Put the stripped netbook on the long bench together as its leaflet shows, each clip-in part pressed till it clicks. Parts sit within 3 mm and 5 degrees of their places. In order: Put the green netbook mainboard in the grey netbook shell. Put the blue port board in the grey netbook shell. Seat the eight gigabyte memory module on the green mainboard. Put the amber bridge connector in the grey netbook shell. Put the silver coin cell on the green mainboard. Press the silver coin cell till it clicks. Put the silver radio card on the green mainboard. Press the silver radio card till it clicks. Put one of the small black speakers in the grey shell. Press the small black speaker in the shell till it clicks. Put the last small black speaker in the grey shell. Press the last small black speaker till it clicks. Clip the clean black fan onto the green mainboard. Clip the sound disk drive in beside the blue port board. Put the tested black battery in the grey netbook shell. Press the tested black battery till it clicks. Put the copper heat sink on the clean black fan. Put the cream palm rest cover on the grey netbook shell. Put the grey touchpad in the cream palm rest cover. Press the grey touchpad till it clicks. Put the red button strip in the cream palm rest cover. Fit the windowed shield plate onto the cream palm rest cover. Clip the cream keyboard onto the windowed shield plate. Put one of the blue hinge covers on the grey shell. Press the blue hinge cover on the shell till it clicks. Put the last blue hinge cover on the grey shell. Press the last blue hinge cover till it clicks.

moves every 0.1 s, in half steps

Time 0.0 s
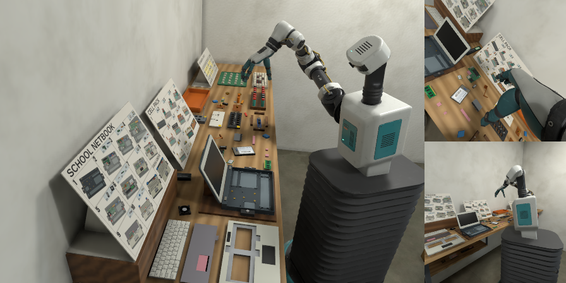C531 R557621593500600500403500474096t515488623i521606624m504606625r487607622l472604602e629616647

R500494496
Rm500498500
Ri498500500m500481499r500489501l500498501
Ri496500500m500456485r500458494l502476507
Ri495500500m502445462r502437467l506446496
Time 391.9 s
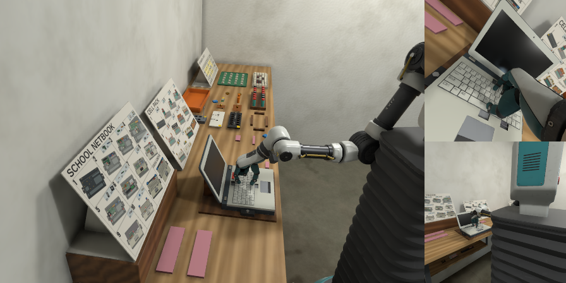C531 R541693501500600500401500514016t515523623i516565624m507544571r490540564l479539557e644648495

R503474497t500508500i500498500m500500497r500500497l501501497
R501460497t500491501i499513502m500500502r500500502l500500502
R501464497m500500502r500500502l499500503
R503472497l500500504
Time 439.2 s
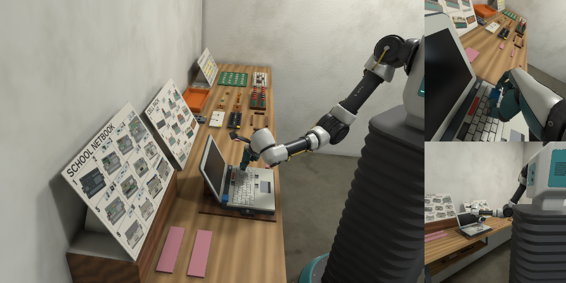C531 R540690522476597503514500599014t517526607i517566609m507545563r490543556l478541551e623645524

hold
hold
hold
hold
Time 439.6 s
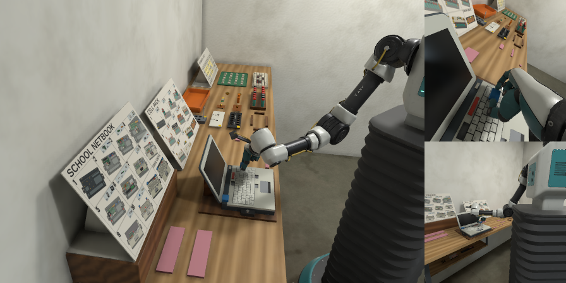C531 R540690522476597503514500599014t517526607i517566609m507545563r490543556l478541551e623645523

hold
R486496507498500501500
R468498518497498503500
R447500530495498504500
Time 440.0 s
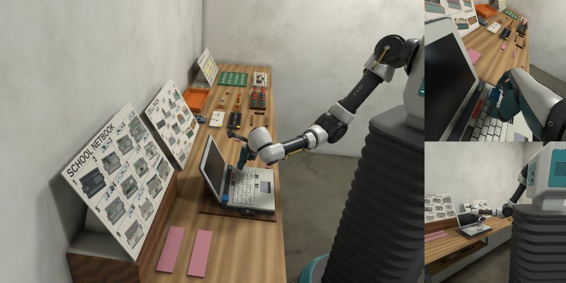C531 R536690524475597502514502599014t517526607i517566609m507545563r490543556l478541551e621644524

R441506531495498504500
R453516522
R474524510
R494520500
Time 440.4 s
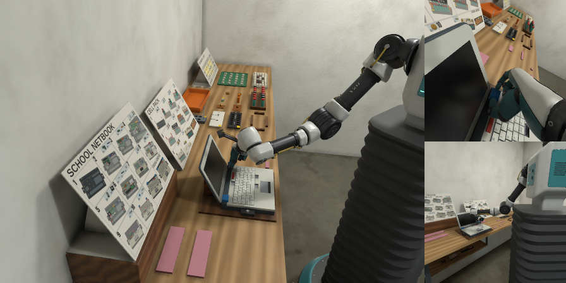C531 R528693528475597500513504599014t517526607i517566609m507545563r490543556l478541551e615640524

hold
R504498499
hold
hold
R503498501498500501500
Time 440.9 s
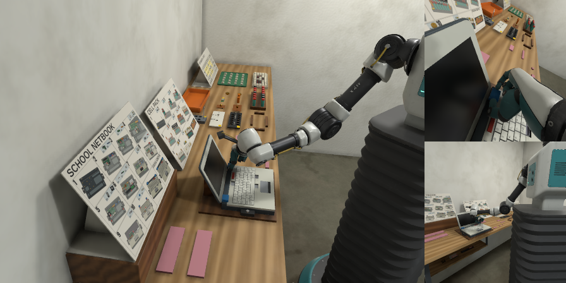C531 R528694528474597500513504599014t517526607i517566609m507545563r490543556l478541551e615639523

R503500503497500499500
R503504503
R503506501
R502506499
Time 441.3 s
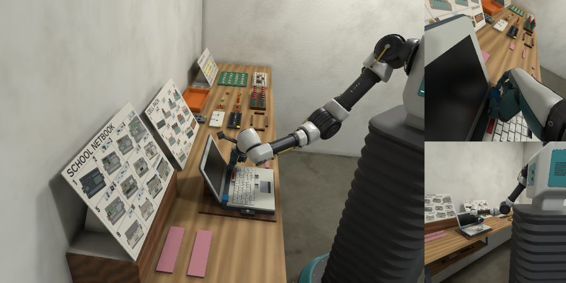C531 R528696528475597498513505599014t517526607i517566609m507545563r490543556l478541551e615639524

R504506499
hold
R502496499
hold
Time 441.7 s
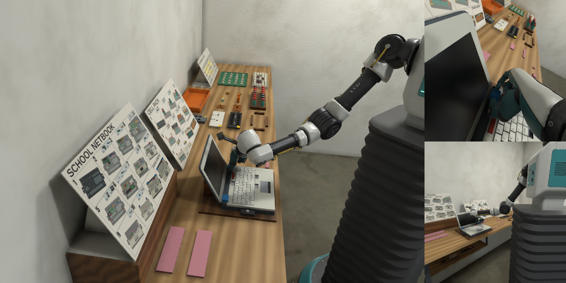C531 R528696528475597499513505599014t518526607i517566608m507545563r490543556l478541551e615639523

hold
hold
hold
hold
R504496500t499506497i502492496
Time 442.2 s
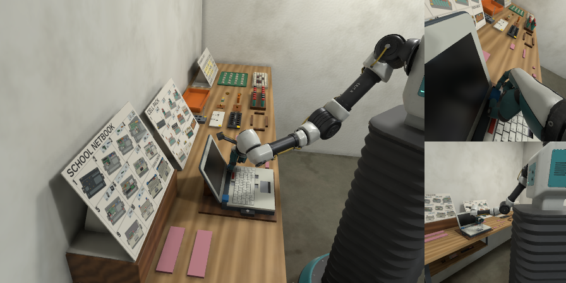C531 R528696528475597499513505599014t517526607i517566608m507545563r490543556l478541551e615639523

Rt500503499i501496499
Rt500499500i500501500
Rt500497500i499503500
Rt499495500i499505500
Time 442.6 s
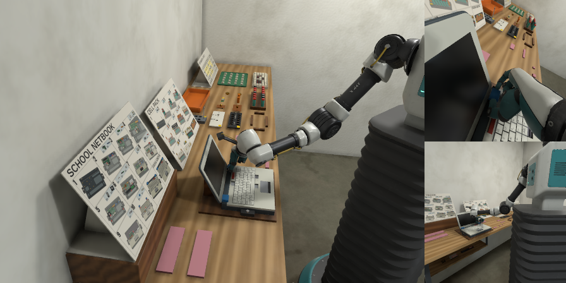C531 R528696528475597499513505599016t518525607i517567609m507545563r490543556l478541551e615639524

hold
R502496499t500499500i500503500m500499505r500498504l500499502
Ri500501499m500498507r500499504l501498505
Rt500501499m500499509r500498507l500499504
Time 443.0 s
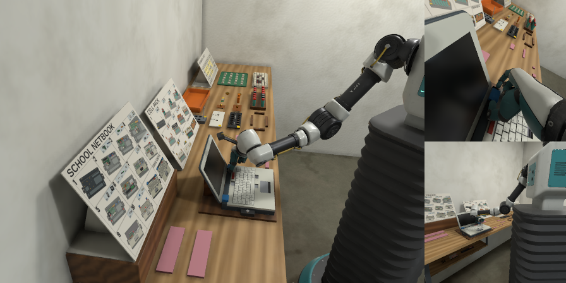C531 R528696528475597499513505599021t517521607i517571608m507543567r490541559l478540553e615639524

R503490503
R503482507502500499500m500501504r500500503l500500502
R503482520506500498500r500500502
R502488529507500497500r500500502l501500502
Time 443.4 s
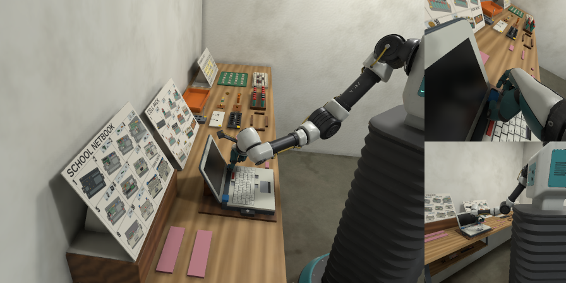C531 R528694530475597500513504599020t517522606i517571608m507544573r490541564l478540557e615639525

R503494526r500500502l501500502
R503496514504500500500r500500502
Rm500500501
Rl500499501
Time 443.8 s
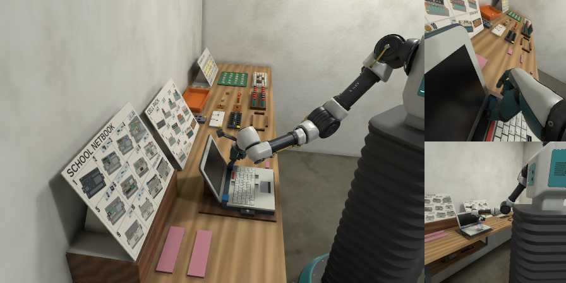C531 R528694533476597503513501599021t517522606i517571608m507544574r490540566l479540559e615639526

hold
hold
R501502497
R501506497500502500500
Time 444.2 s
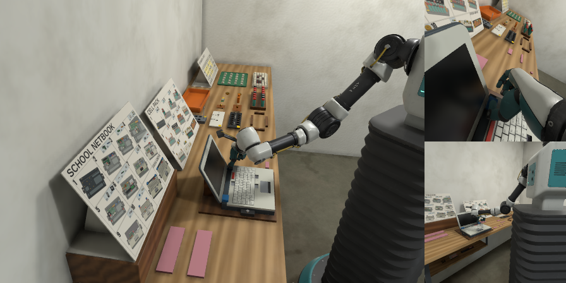C531 R528695533476597503513500599020t517522606i517571608m507544574r490540566l478539559e615639526

R503512497
R502514499
R504520499t500500501
R503524501
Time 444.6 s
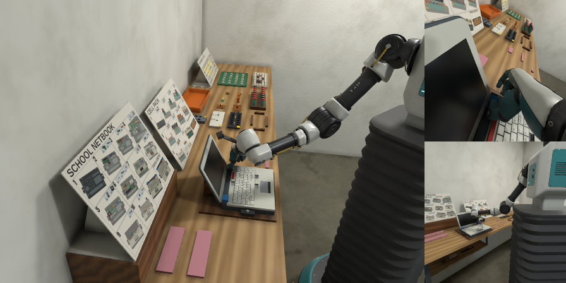C531 R528696533475597503514501599019t517523604i517571608m507544574r490540566l478539559e614639525

R503528503501500497500
R503528503
R506530504
Rt500497504
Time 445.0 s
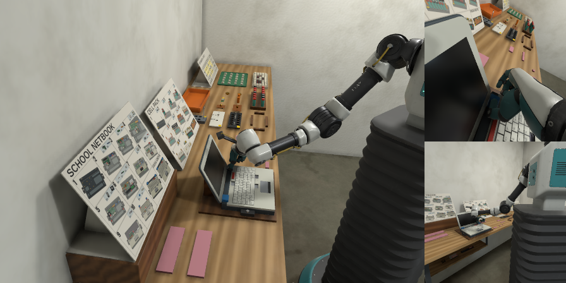C531 R528696532474597502514502599018t517525603i517571608m507544574r490540566l478539559e613638524

hold
R505524507t500496505
R504514505t499495506
R504502505
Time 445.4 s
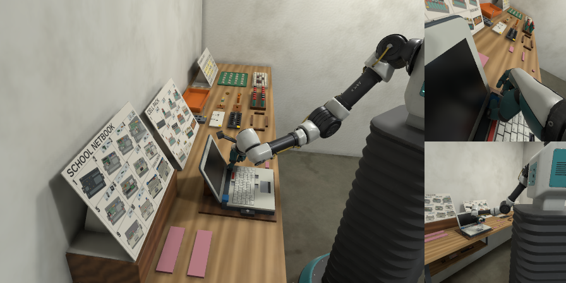C531 R528696533475597501514502599019t517523605i517571608m507544574r490540566l478539559e614639525

R505490502t499495506
R504482500
R504472499
R503466497t500498501
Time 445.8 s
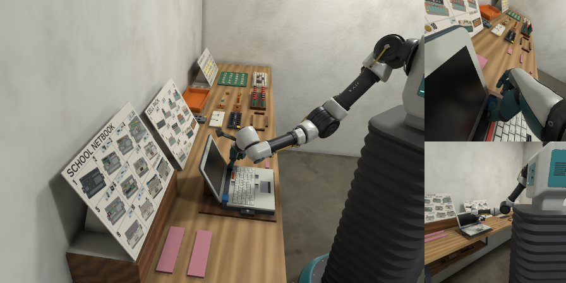C531 R528693533476597503514501599023t516519610i517571608m507544574r490540566l478539559e614639526

R504468499t501502498
R504478499t501503497
hold
Rt500502498
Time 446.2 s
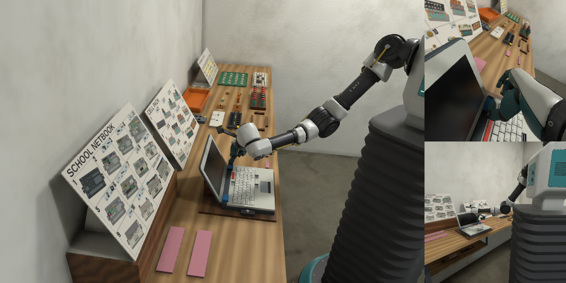C531 R528690533476597503514500599020t517522607i517571608m507544574r490540566l478539559e614639527

hold
hold
R513480500496498501500t498491503i498510504
R525466497492498501500t498488508i498511508
R551458498484496504500i499511507
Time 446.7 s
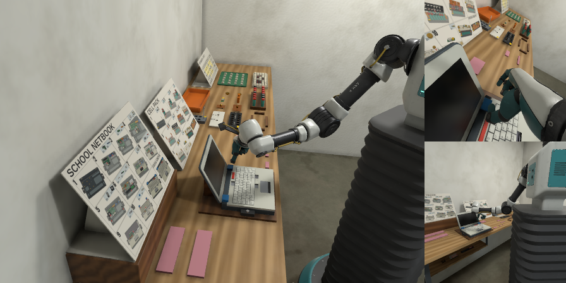C531 R531686532476597500513503599034t515513612i515581614m507544574r490540566l478539559e616640529

R571460495478494504500i500505504
R590464494472492504500t499497502
R593464493469492503500
R585468494473494502500t500499501
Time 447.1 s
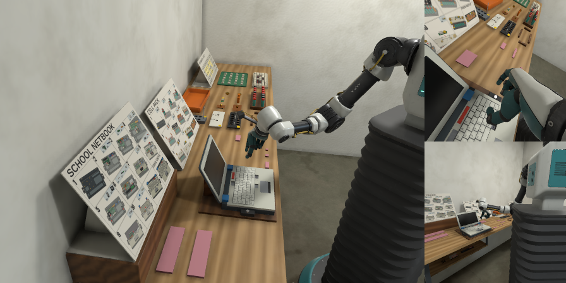C531 R544681531473595484509519598040t514509615i515585616m507544574r490540566l478539559e627644546

R566474493479494501500
R540484494487496499500
R518492496493498498500
hold
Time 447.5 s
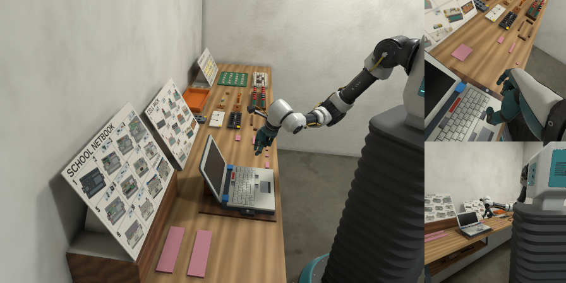C531 R553677530473593474506529596040t515509616i515585616m507544574r490540566l478539559e632643558

hold
hold
R501496497
hold
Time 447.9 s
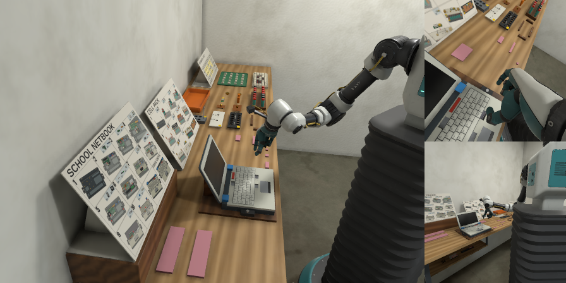C531 R553677530473593474506529596040t515509616i515585616m507544574r490540566l478539559e632643558

hold
hold
hold
hold
